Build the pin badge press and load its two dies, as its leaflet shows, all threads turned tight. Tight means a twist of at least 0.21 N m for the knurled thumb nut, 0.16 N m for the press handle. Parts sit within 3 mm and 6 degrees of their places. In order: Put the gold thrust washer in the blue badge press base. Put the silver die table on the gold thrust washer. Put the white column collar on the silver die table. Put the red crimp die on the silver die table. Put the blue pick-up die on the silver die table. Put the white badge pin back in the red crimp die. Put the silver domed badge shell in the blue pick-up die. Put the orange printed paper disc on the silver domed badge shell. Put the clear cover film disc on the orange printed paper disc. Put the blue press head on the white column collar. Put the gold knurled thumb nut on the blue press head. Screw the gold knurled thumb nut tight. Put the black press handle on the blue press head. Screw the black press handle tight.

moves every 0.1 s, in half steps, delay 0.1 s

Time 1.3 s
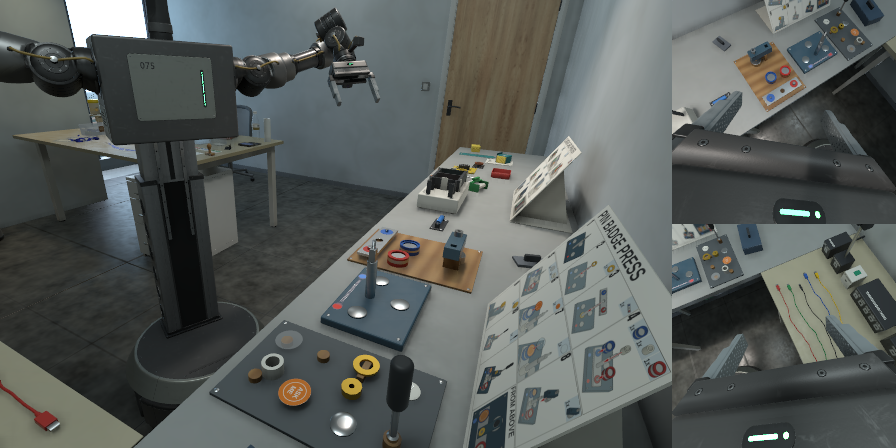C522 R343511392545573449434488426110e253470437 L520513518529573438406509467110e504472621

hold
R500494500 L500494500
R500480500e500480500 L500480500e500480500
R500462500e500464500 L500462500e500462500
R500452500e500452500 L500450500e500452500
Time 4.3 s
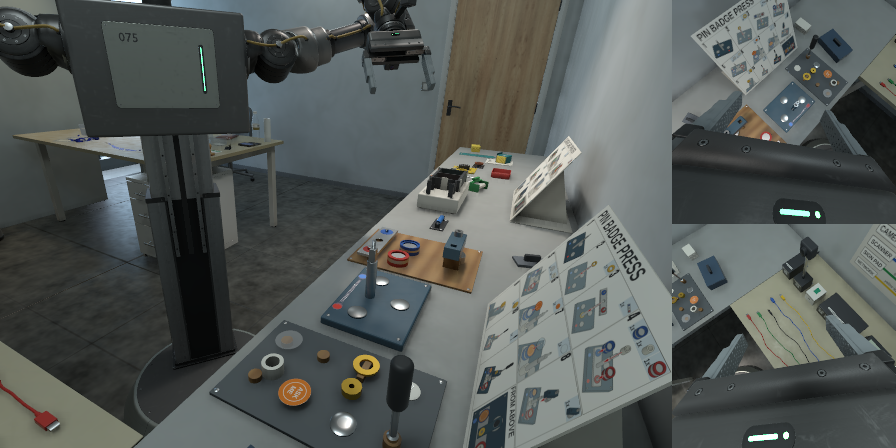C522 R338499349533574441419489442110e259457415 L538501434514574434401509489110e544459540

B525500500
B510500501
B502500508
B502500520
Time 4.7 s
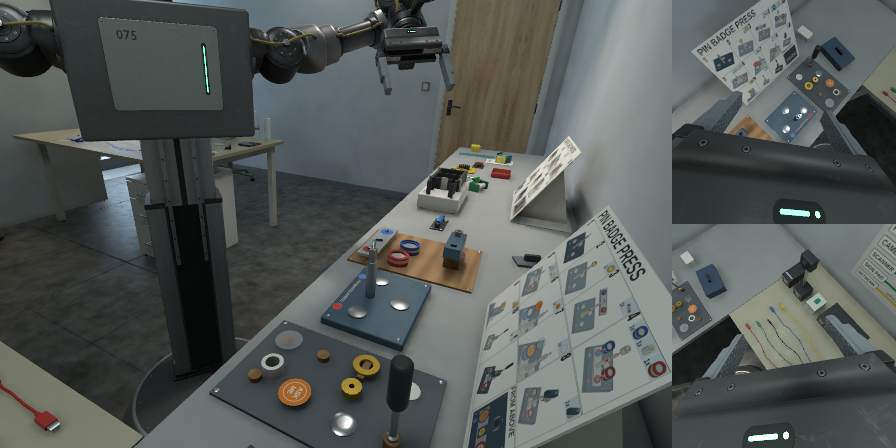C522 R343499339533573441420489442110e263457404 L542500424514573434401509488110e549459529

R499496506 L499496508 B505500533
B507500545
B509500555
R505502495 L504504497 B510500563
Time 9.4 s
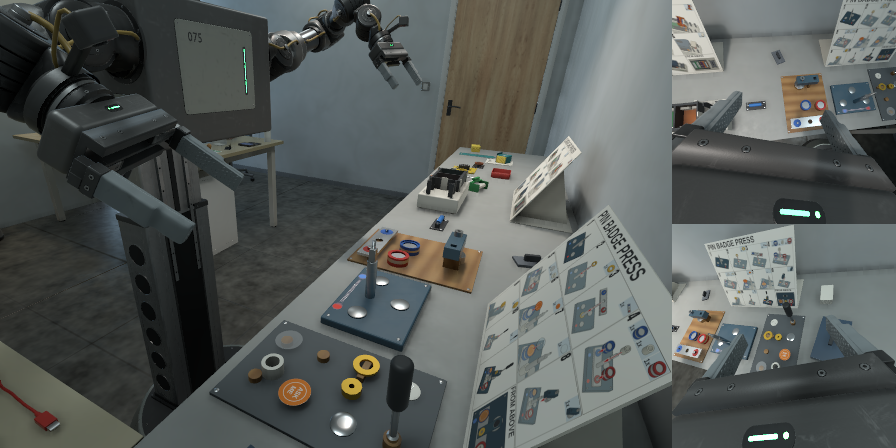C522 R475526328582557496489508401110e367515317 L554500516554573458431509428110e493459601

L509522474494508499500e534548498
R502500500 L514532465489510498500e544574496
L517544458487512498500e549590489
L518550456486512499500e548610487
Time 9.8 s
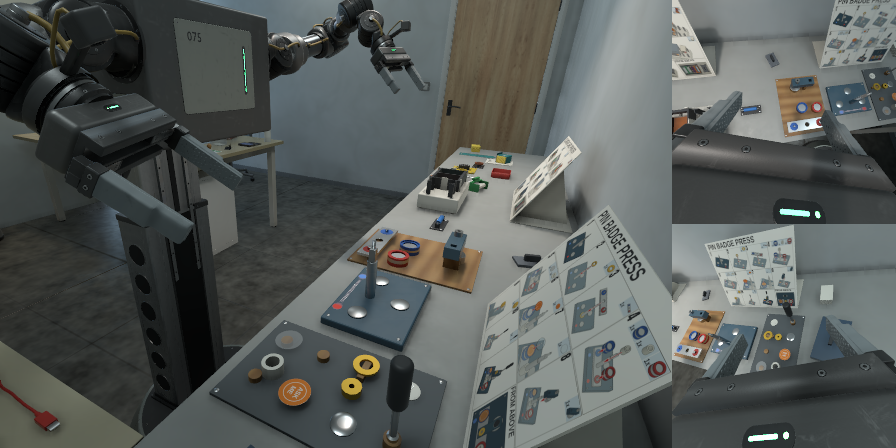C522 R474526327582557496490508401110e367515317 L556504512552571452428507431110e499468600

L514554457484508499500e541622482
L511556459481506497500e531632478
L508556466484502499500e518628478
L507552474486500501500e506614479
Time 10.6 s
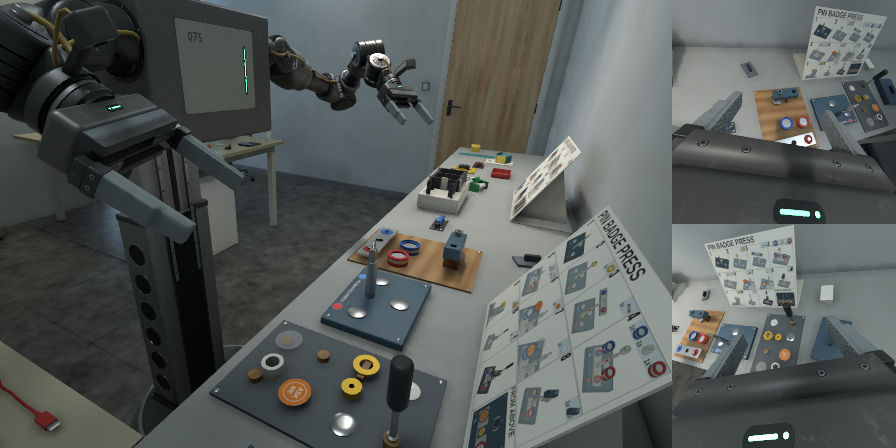C522 R475526327582557496490508401110e367515317 L560524499550558436424494435110e507512593

hold
hold
hold
R513522516499504508500 L494522479507496505500e526484489
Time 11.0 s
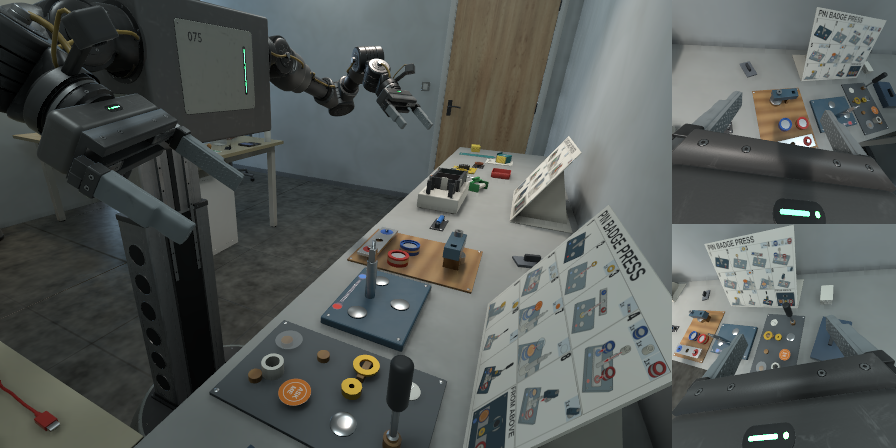C522 R475526327582557496490508401110e367515317 L560526499550557435424493435110e506515593

R524548530499506516500 L489546461514492510500e555478467
R529558535500508520500 L487558454516490511500e569492447
R531558535501508518500 L487556454516492511500e573512432
R529552535501508518500e599512486 L486552456516492509500e572504430
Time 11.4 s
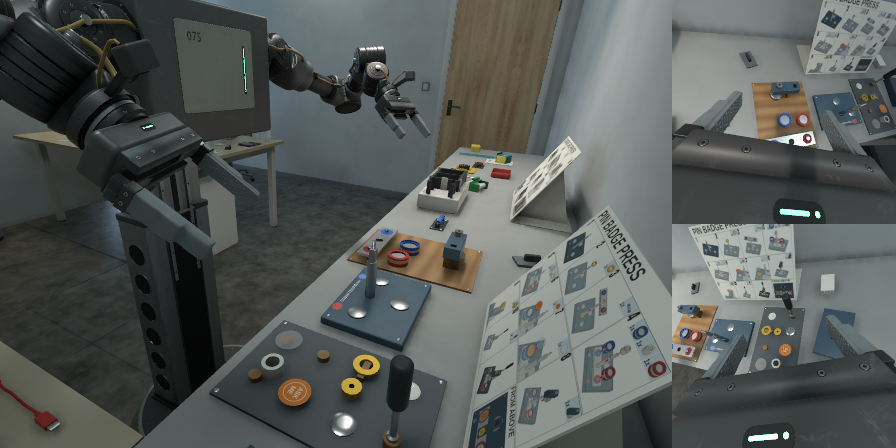C522 R478533332576564493485506401110e376512313 L558533492550564442428494431110e515513587

R525552538501506518500e593484485 L484550458514492510500e565476433
R525550536499506518500e586458482 L482550459514492512500e564454439
R525552536501508518500e587452484 L483552461514492512500e563446432
R525554536502508520500e594450491 L484556458514490512500e565444423
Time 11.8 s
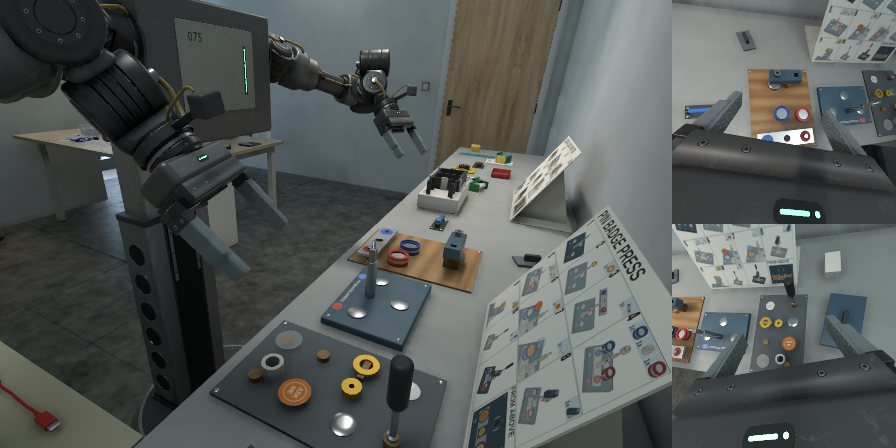C522 R484544340567573489479504402110e395511310 L556544483548573452432496426110e529510573

R528564542502508522500e610452500 L483564450517490515500e567446402
R533570547503508526500e626456511 L480568445519488517500e567450380
R533570547503510526500e626466522 L478568447519488517500e556464372
R528564544502510524500e613476528 L479564453517490515500e540472385
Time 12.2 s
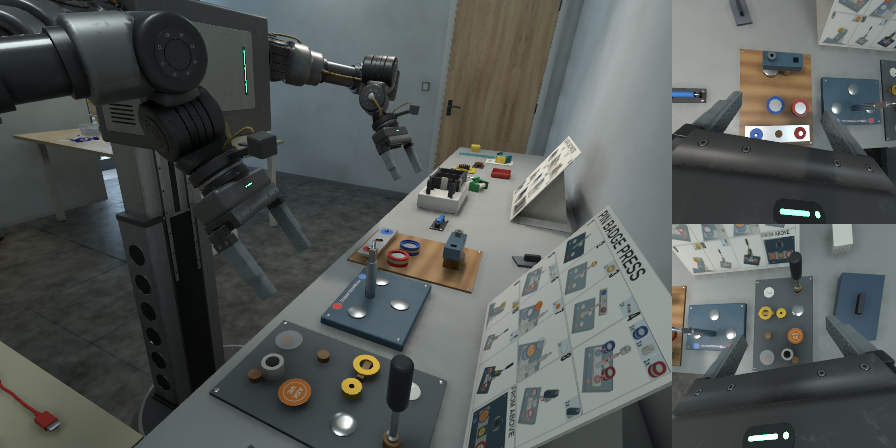C522 R490556348555582486473502404110e417501310 L552556473544582464439498421110e543499554

R518544531501506516500e575484523 L484544466512494510500e526482422
R507520517 L491520485507496505500
R499504504500500502500
hold
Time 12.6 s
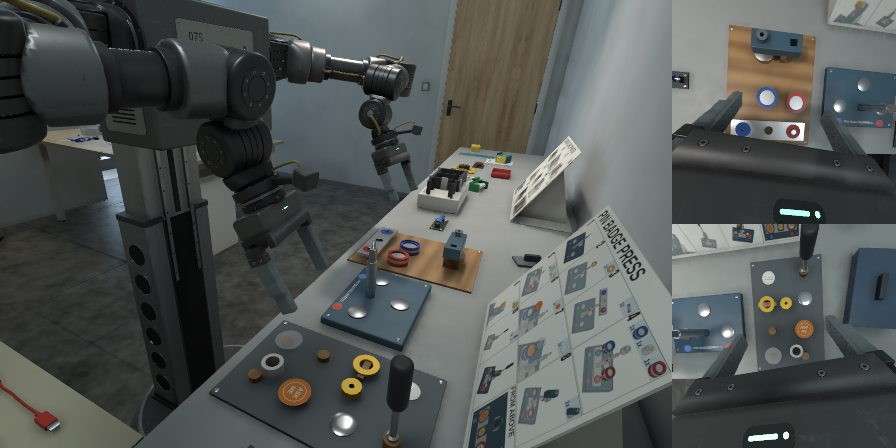C522 R495566354545588485468499405110e433498314 L550566466539588474443500418110e548495537

R498498500
R507504503500498498460 L500502500498504500460
R525524505499488494460e489510498 L497510505498518498460e493504538
R547544510498476490460e479530496 L493518507495532497460
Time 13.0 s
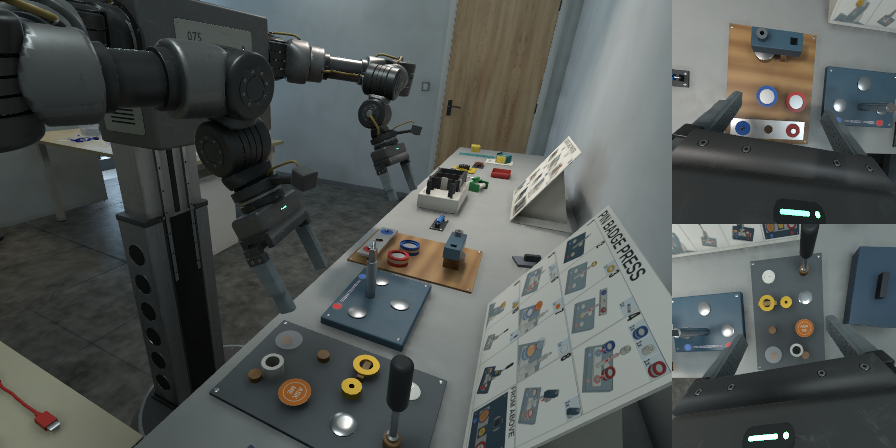C522 R495566354545588485469500405110e433498314 L549566466539588473443500418106e548495537

R559556510497468486460e463560499 L490522510495538495473
R563560511497466484464e458578502 L490522510495538495500
R563562509499466482500e456576506 L489522508493540495500
R563564509500466480500e465564508 L489522508493540495500
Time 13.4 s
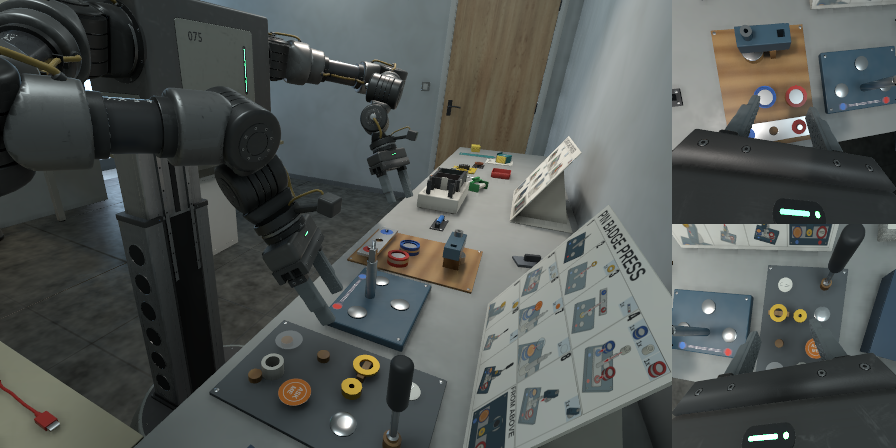C522 R506576357554584493488500401062e428508315 L548570468534586463425501434065e544500551

R561564509501468482500e478558512 L489522508491540496500
R552564509501472484500 L488522510491540498500
R536560506500480488500 L490522510491540498500
R517552503501490492500 L488520510491540498500
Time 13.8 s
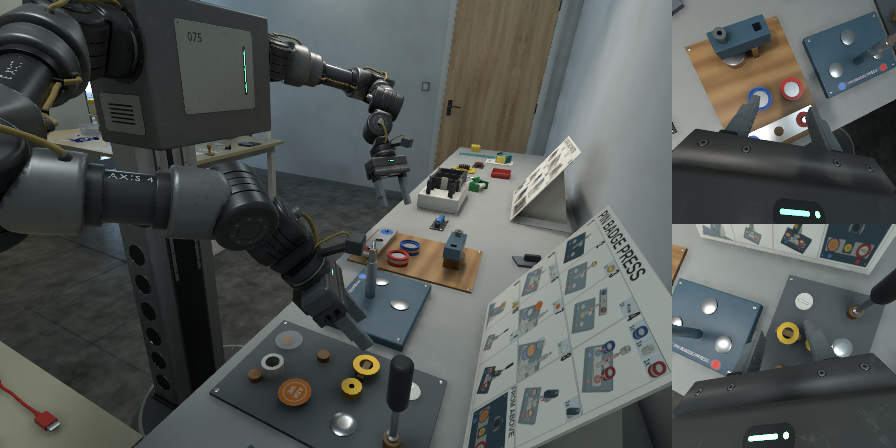C522 R518590359563578506509501400054e425520317 L545575469524584451410500457065e536505565

R504530501 L488522510492538499500
R500512500 L486522511492538499500
R500500500 L486522511494538499500
L486522513494540499500
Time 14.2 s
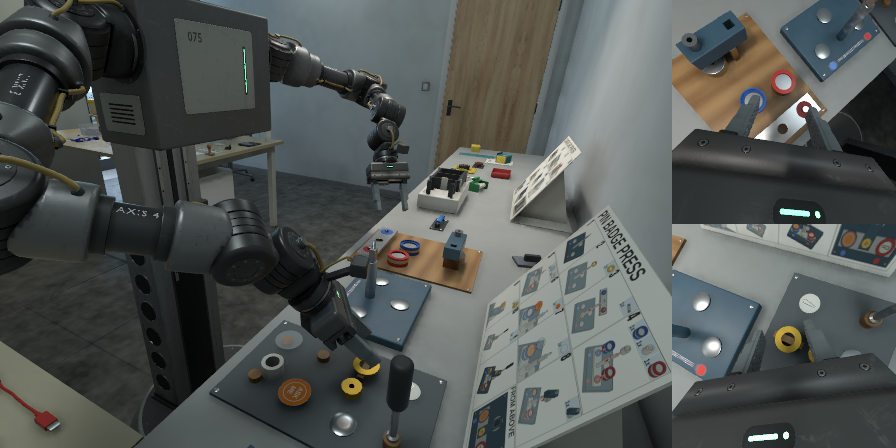C522 R520596359565576509514500401054e424525319 L543579471510581442401500483065e531507572

L488522510492540499500
L488522512492538501500
L486522513492538501500
L486524513492538501500
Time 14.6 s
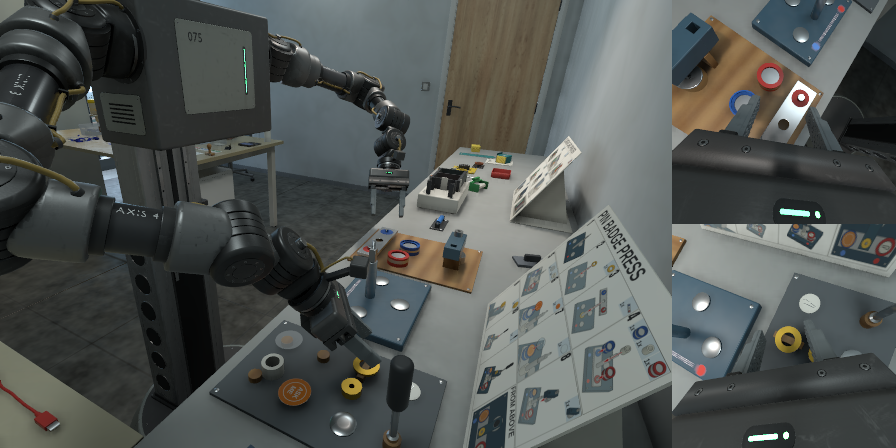C522 R520597359565575509514500401054e424525319 L540584473493577437401500511065e529508573

L484530513494538501500
L486536513494536503500
L488544510496530503500e513514473
L493546507496520503500e515508473
